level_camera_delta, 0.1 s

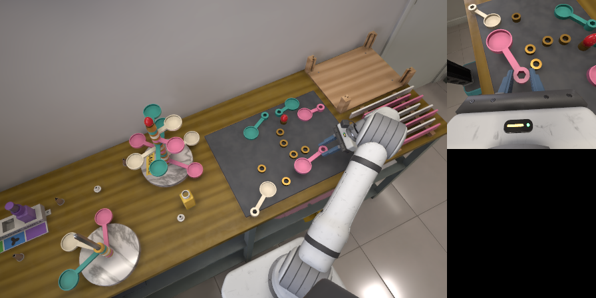R 349 1108 603, -70 71 -11, -16 -1 99, 33. Base. Camera 1193, -4 87 48, 100 5 0

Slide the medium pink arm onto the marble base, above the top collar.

R449477477499491501495
